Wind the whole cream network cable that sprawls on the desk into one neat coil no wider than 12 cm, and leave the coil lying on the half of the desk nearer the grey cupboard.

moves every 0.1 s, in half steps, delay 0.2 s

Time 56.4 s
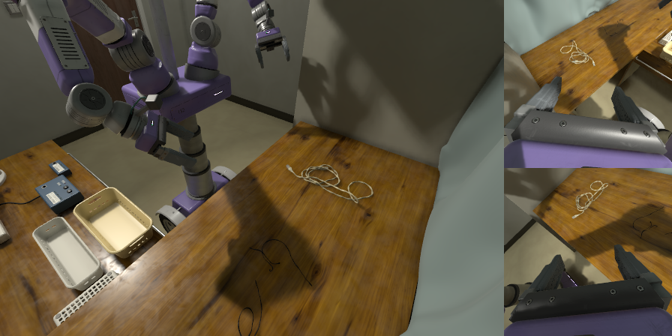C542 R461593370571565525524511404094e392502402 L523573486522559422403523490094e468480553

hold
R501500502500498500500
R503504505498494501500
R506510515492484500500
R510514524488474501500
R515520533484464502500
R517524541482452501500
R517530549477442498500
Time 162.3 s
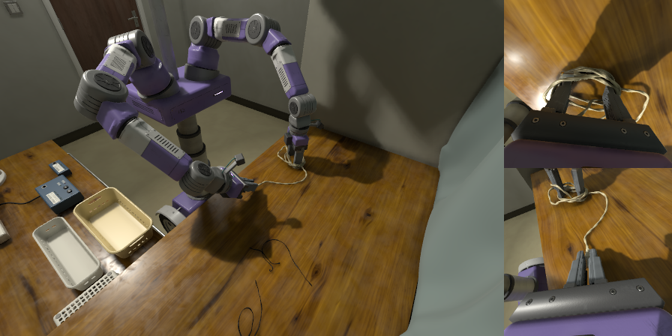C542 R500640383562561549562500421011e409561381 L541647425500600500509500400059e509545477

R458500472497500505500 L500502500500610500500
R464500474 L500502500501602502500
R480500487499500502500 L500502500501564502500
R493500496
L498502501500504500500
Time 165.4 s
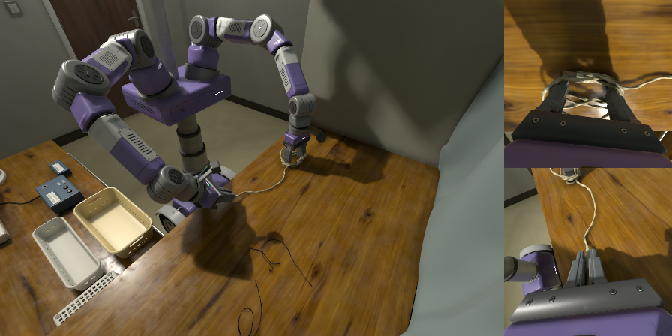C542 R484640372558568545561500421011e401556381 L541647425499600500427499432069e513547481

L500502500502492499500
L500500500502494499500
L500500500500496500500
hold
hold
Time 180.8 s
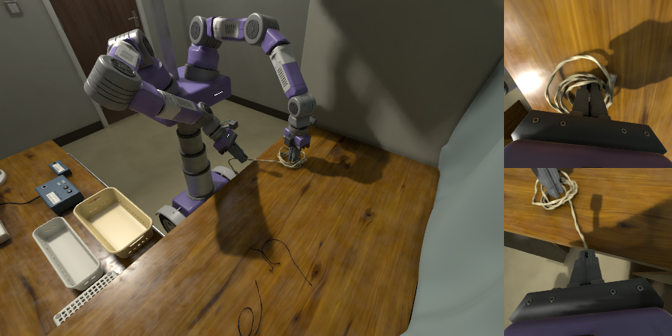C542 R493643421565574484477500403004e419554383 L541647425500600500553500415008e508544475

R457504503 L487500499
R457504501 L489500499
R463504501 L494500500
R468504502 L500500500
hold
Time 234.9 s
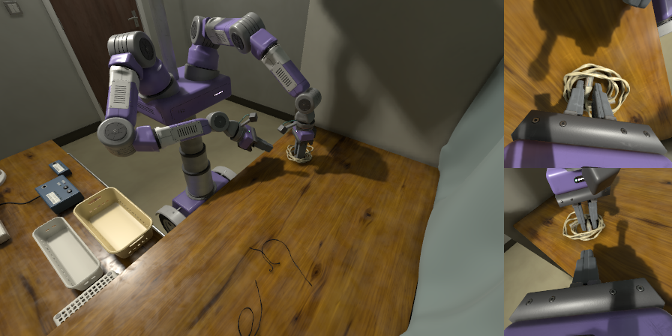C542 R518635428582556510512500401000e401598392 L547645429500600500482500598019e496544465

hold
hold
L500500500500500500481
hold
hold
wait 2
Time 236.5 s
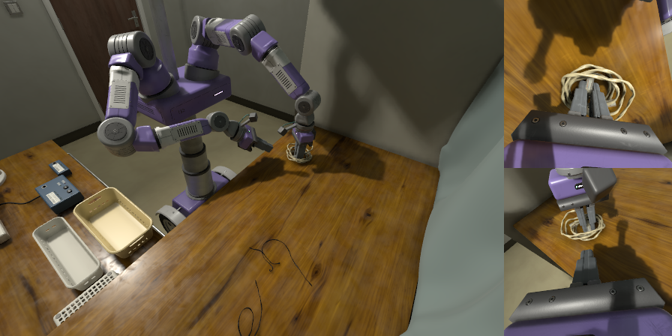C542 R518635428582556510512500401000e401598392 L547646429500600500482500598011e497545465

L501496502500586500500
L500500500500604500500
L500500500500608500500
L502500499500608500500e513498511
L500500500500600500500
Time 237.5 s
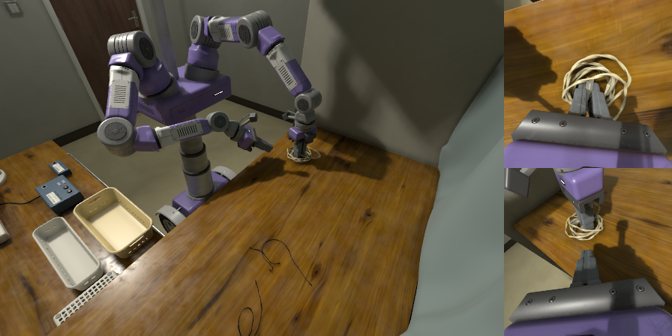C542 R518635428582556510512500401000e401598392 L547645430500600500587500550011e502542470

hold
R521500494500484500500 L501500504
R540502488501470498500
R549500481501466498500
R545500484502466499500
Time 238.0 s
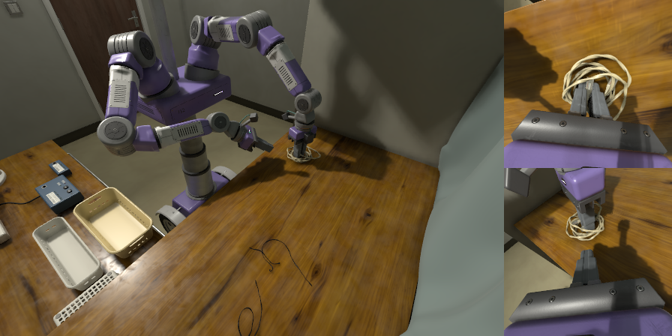C542 R520635428582556514517500401000e403595390 L547645430500600500587500550011e502542470

R542498485501470498500 L501500502
R540496479501476496500 L501500502
R540492477501476496500
R541492483499472498500
R536502497500466500500
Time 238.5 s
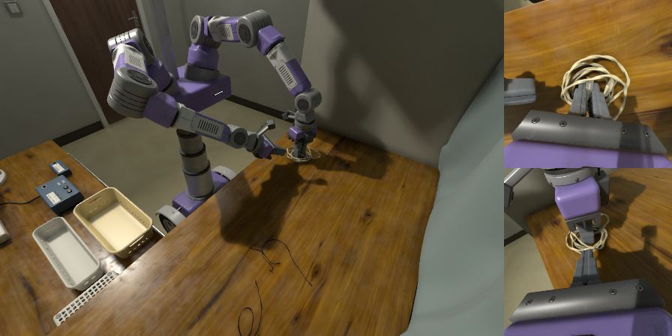C542 R532635423576554537544501410000e431557387 L547645431500600500587500550011e502542470

R533510506500464500500
R525520510500468500500
R515532509501482502500
R505536505500492500500 L500500500500514500500
R501522502 L500500500500554500500
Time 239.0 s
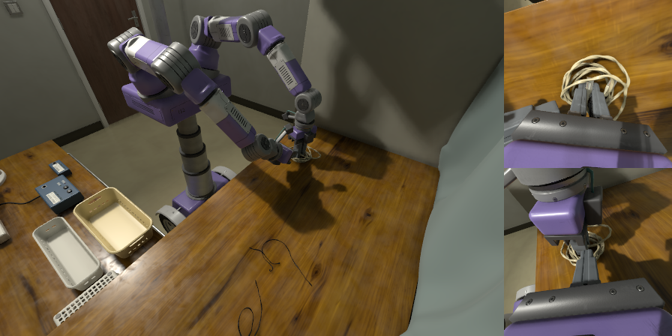C542 R541636422562553558568500427000e453553402 L547645431500600500587500550011e502542470

R499508498 L500500500500592500500
L500500500500606500500
L500500500500608500500
L499498498500610500500
L500500500500610500500
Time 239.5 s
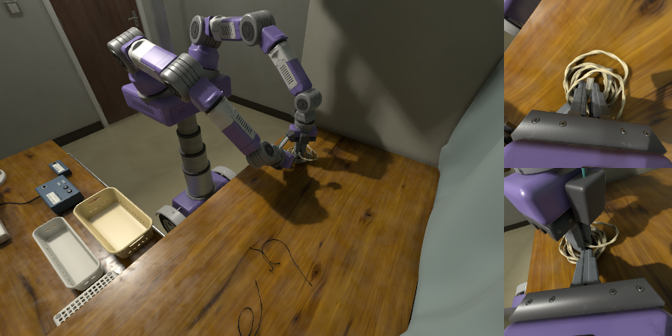C542 R542641422560553560571500429000e455558404 L547645431500600500600500505011e505541473

L501500502500608500500
L500500500500596500500
L498500501500556500500
R502500499 L498500501
hold
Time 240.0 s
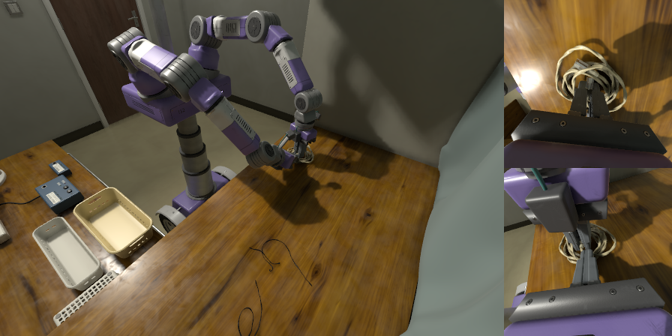C542 R542641422560553560571500429000e455558404 L547645431500600500551500414011e510542478

hold
L500500500501546502500
L500500500501592502500e508506508
L500502500500608500500
L498500501498608501500
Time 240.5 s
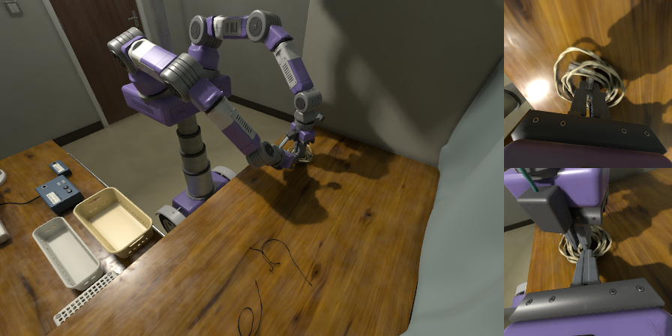C542 R542641422560553560571500429000e455558404 L547645431500600500532500405011e510542479

L500500500498608501500
L500500500500602500500
L500500500500564500500
L500500500500516500500
L500500500500458500500
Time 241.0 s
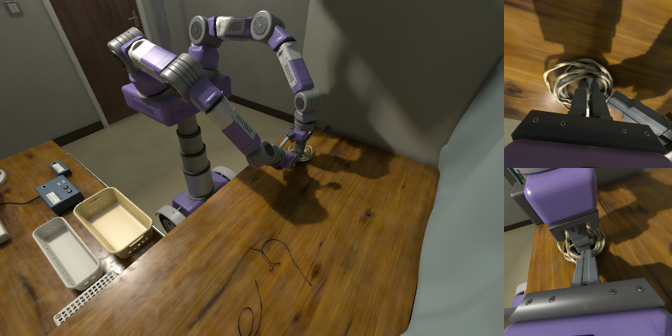C542 R542641422560553560571500429000e455558404 L547645431500600500438500421011e514544482

L500500500500414500500
L499500498500396500500
L499500498500394500500
L499500498500394500500
L501498498499392498500
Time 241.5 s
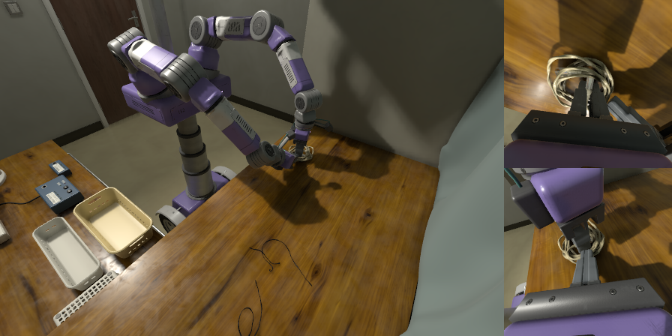C542 R542641422560553560571500429000e455558404 L547645431500600500476500403011e513543481

L501498498499392498500
L501498498500400500500
L499504498500436500500
L499508498500476500514
hold
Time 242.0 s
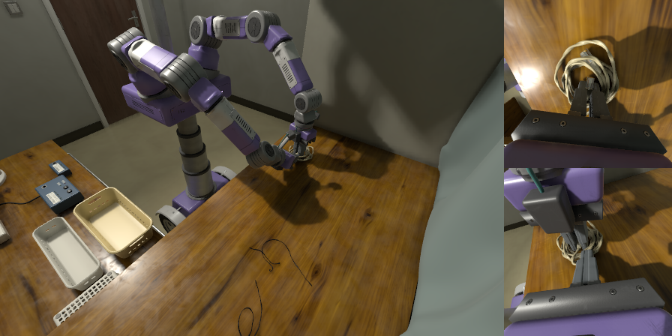C542 R542641421561553559570499429000e455558404 L547645431500600501567501425011e509542477

L501502496
L501500496498500499500
hold
hold
L502502499500500500500
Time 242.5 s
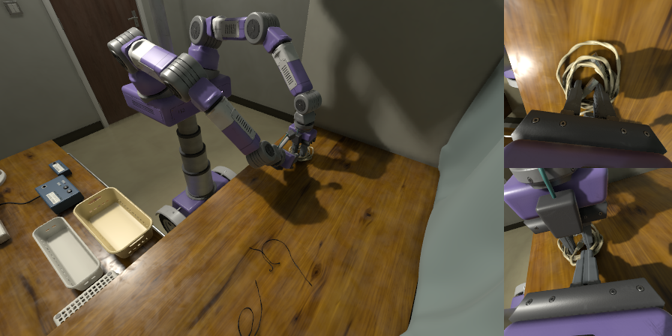C542 R542641422561553559570499429000e455558404 L546646431500600500574500433025e508542476

hold
hold
hold
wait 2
R494492500
R488480493
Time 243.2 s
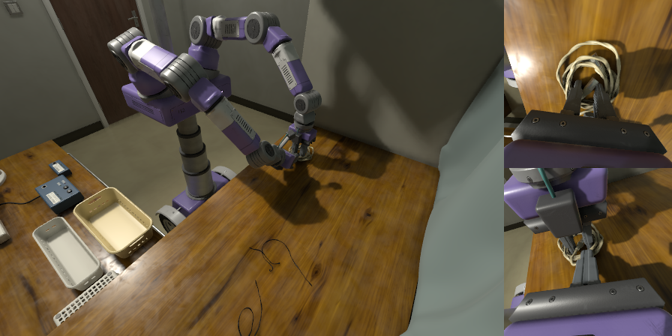C542 R542641422561553559570499429000e455558404 L546646431500600500574500433025e508542476

R479460483
R472440472
R467426467
R467426467
R480452480
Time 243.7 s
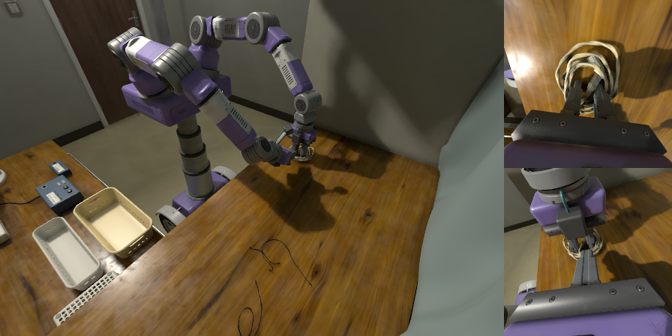C542 R538633418560553560570499429000e451550401 L547647431500600500574500433025e509542476

L500500500
hold
hold
hold
L500500500500516500495
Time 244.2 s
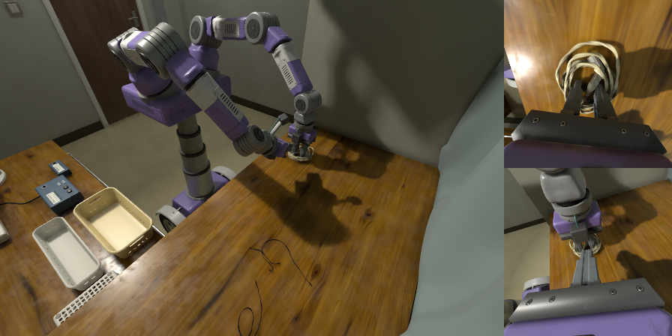C542 R534622414560553560571500429000e447541399 L547647431500600500574500433025e508542476

R500500500 L499500498500532500500
L499500498500538500495e502502501
L499500498500536500500
L500500500500522500500
L502496499
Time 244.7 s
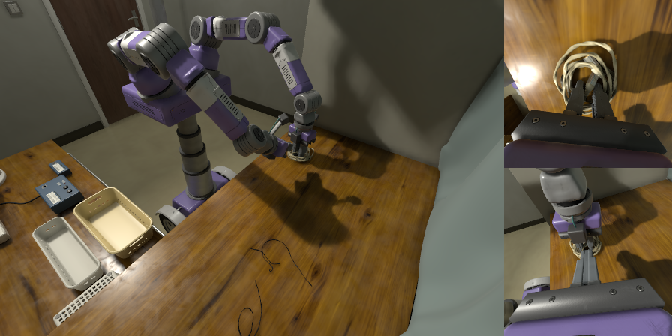C542 R534622414560553560571500429000e447541399 L547646431500600500563500422020e509543477

L500486500
L500472500
L500456500
L500444500500500500520
L502432506
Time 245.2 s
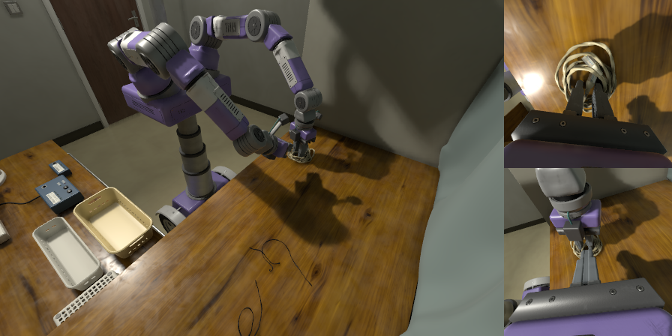C542 R534622414560553560571500429000e447541399 L547643430500600500552500415020e509540478

L502428514500500500540
L499428519
L497436521
L498460515
hold
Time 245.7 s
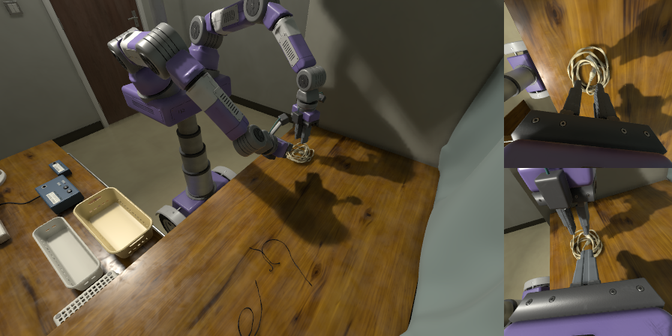C542 R534622414560553560571500429000e447541399 L547626433500600500552499415033e508526482

hold
hold
hold
hold
hold
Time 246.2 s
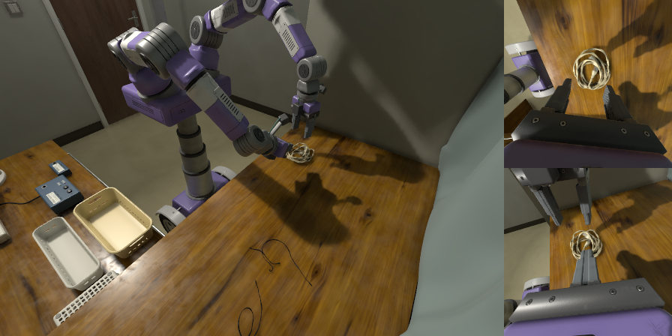C542 R534622414560553560571500429000e447541399 L547621435500600500552500415060e507522485

hold
hold
R499522513500514500500 L529522515500496500480
R499546527500528500500 L555544529500490500500
R496558534500534500500 L565556537500488500500
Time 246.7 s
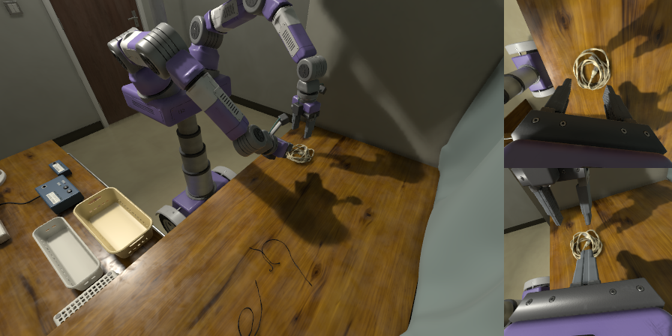C542 R534623414561553559570499428000e447541399 L547621435500600500553500415060e507522485

R496554532500534500500 L562554533500488500500
R494542524500528500500 L543546524500492500500
R494532518500520500500 L524538514500496500500
R495530520501514502500 L517534508
R497530521501514502500 L517536508500498500500
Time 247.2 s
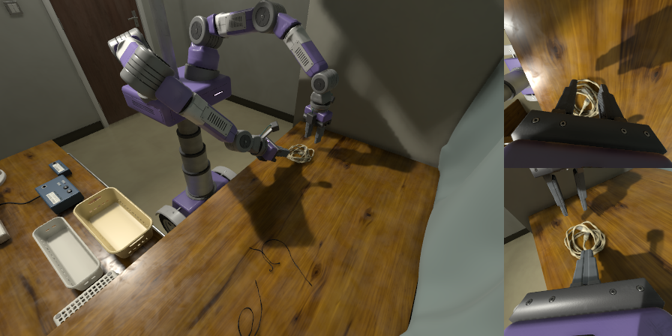C542 R533636422575553540547500412000e437551391 L562635443500600500560500420040e515536487

R507524511500510500500 L512542505
R516520500499506498500 L502548501499498498500
R518516506 L492536494
R507510504 L485516489e491504482
L479500483500500500500
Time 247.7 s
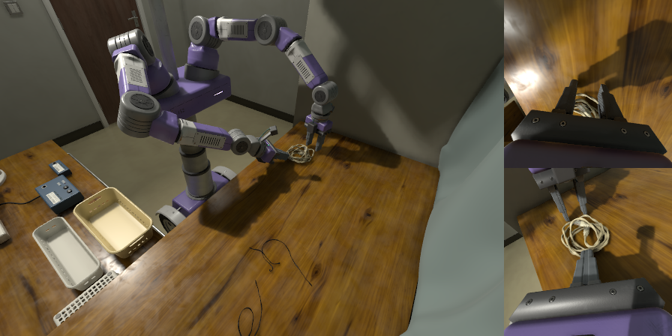C542 R535643426578553533539500408000e425576388 L564646444500600500561500421040e517546487

L477498481
L482500486
L487500489
L490500492
hold
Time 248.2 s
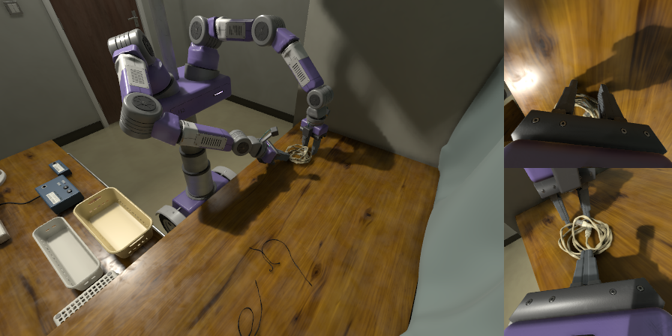C542 R535643426578553533539500408000e425578388 L559646440500600500562500421040e515545483

hold
hold
hold
hold
L521496515500500500520
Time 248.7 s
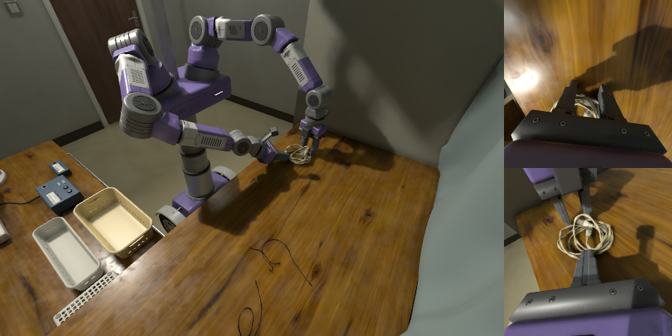C542 R535643426578553533539500408000e425578388 L558646440500600500561500421040e514545482

R498498499 L539488529
R482490492 L531468525
R463478483 L513446509
R459464478 L496436499
R468452479 L488438495
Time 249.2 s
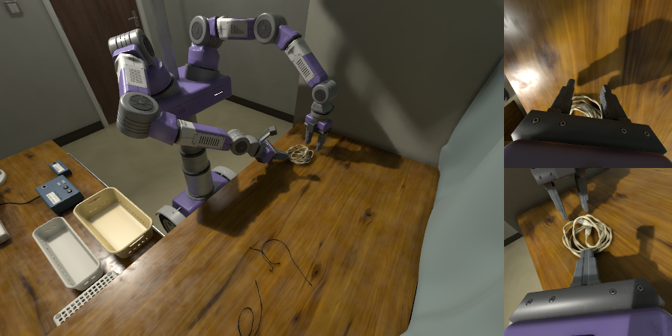C542 R532642425578553533539500408000e423577387 L564642444500600500562500421056e516544486

R476446486 L474450486500502500500
R476446486 L459462478500504500500
R473444484 L450466474500506500500
R473444484 L450466474
R476444486 L452466473501504502500
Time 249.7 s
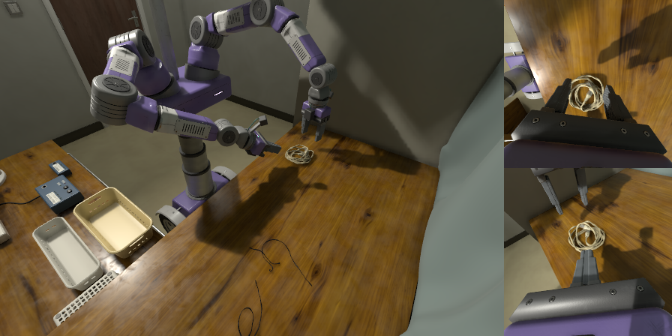C542 R524628420578553533539500408000e415564383 L557628440500600500560500420060e513531486

R476450486 L455470477501504502500
R485468491 L471480485
hold
R500500500
hold
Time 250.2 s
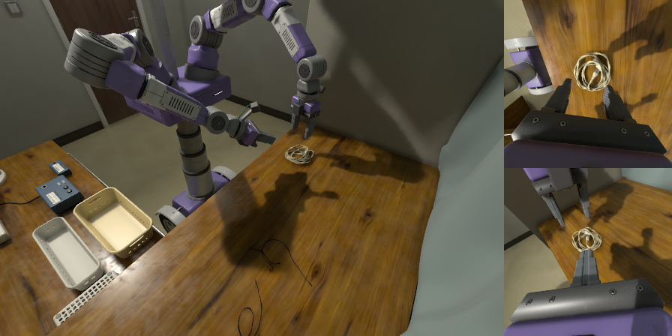C542 R518616416578553533539500408000e414541384 L546620435500600500557500418060e507522484

hold
R515518500500492500500 L511512512500492500488
R531534498500484500500 L526522522500484500500
R539538500498478501500 L534530528500480500500
R541546500500476500500 L537534532500478500500
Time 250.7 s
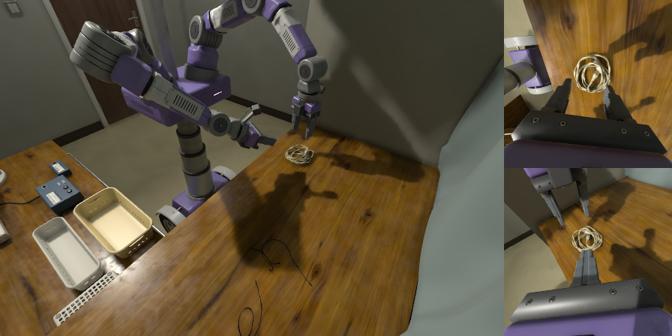C542 R519618416578553535541500409000e419538385 L547621436500600500559500419060e507523484

R547558496500470500500 L541540539500472500500
R553566497500466500500 L543550537500472500500
R554564501500468500500 L529564524500482500500
R549556500500472500500 L513570511500490500500
R541544506498482501500 L503562503500494500500
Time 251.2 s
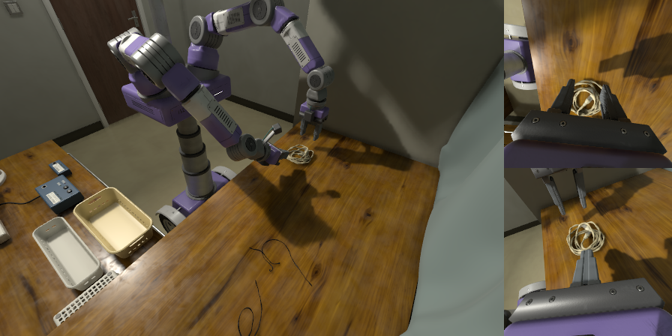C542 R533634416564553556565500424000e444545396 L559633445500600500577500436048e513530487

R533534516498492501500 L499550498499496498500
R522518513499498498500 L496530493
R507506504 L491510488
R501500498 L488500485
L488498485
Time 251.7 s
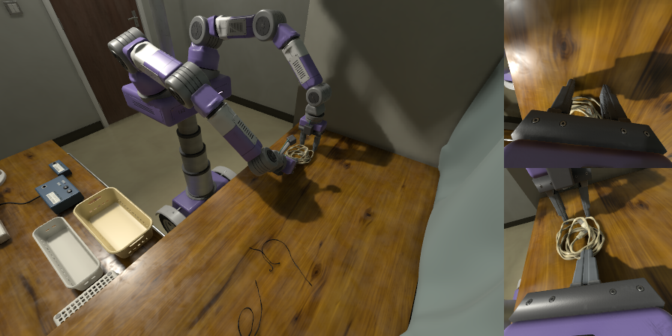C542 R541643419557553563574500433000e456564406 L559647445500600500580500440048e515541485

L488500485
L488500485
hold
hold
L500500500
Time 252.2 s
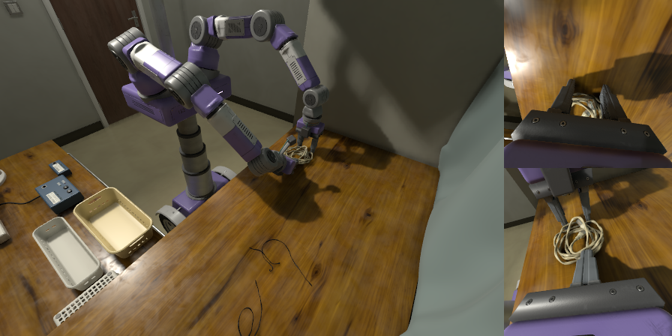C542 R541643418557553563574500433000e456564405 L556647441500600500580500440048e513541482

hold
R500500500500500500534
R490498494
R480498487
R477500490
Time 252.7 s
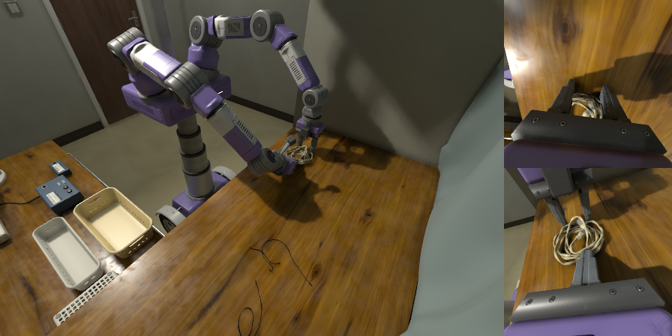C542 R541643418557553563574500433000e456564405 L556646441500600500580500440048e513541482

R479502499
R489500507
R501500510
R507500513 L499500498
R509502512 L497500497
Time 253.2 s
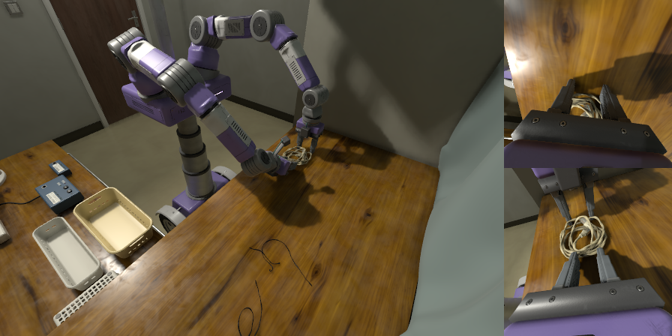C542 R537643417557553563574500433034e453561402 L556646441500600500580500440048e513541482

R509502512 L497500495
R509500512 L497500495
R507500513 L497500495
R507500511 L497500495
R506500507
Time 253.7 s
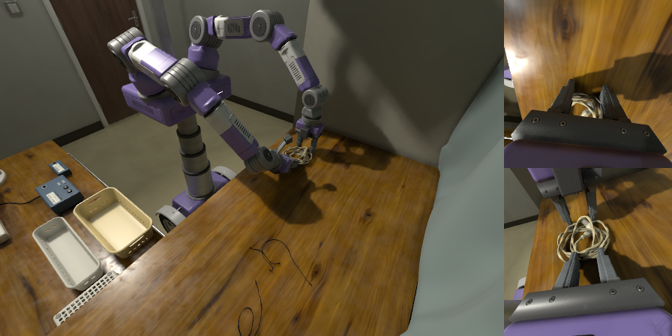C542 R539643420557553563574500433034e454561404 L555646440500600500580500440048e513542482

hold
hold
hold
R497500497 L503500505
R491500490 L507500513
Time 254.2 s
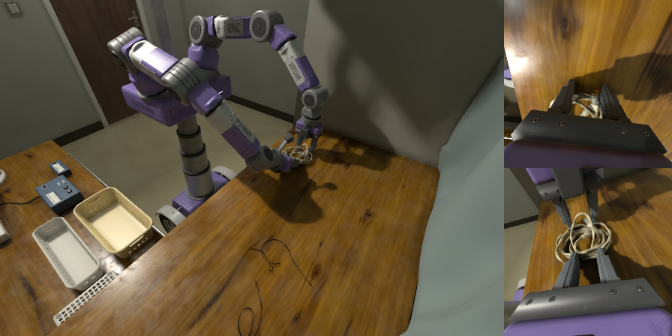C542 R540643421557553563574500433034e455561404 L555646440500600500580500440048e513542482

R486500485 L513500519
R480496480500500500506 L519498524500500500504
R477486477500502500500 L519490526e506492509
R473472476500506500536 L516478523500500500518
R463452478499516502500 L509452512500502500500
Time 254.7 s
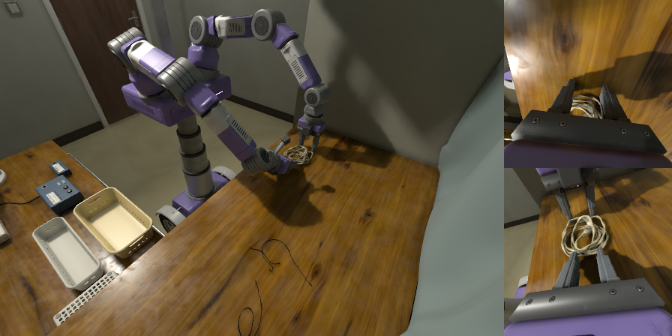C542 R536643418557553563574500433034e453560402 L558646444500600500580500439048e514541484

R454436483497528505500 L501430502500504500500
R449426488497532505500 L492422492500506500500
R448426489497534505500 L484428486502510501500
R448428489497534505500 L472440472502516499500
R450436490497530505500 L458452459500522500500
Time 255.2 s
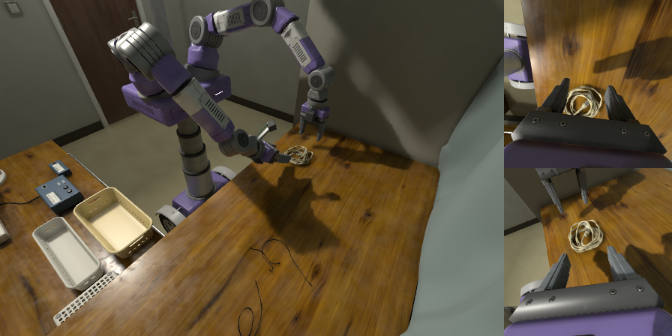C542 R525627413568556548558500418070e440540394 L559630446500600500577500437066e513531487

R468460496499518504500 L453458452500524500500
R488488501 L455464456500524500500
L474478472
L494492491501504502500
L500500500
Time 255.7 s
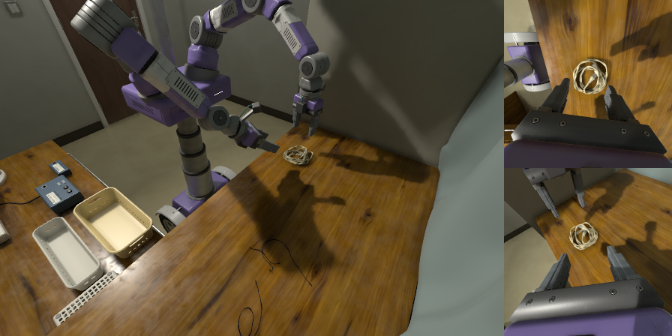C542 R517616411573559534542500409070e423526391 L548618435500600500563500423066e507522484

hold
R501502502500500500460 L502502499500502500460
R506510507499502498460 L508506500500506500460
R509522512499506498460 L513508501500508500460
R509528512499508498500e478560473 L516510500500510500460
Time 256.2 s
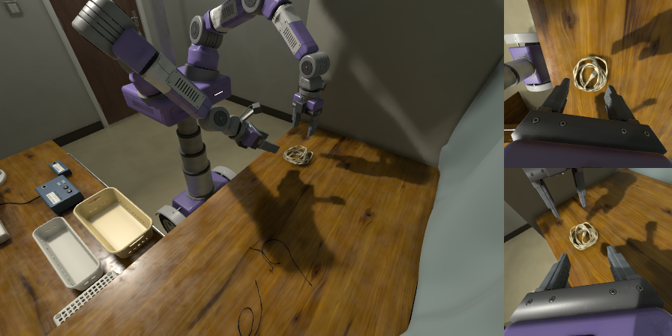C542 R517616411574559534542500409070e423527391 L548618434500600500562500421066e506522484

R508526514501508498460e472570472 L516510498500512500470
R507524521503506497470 L514512498500512500500
R511534526503508497500 L522516498500514500500
R523552531501514496500 L535522499500524500500
R527568534498520494500 L545528499500530500500
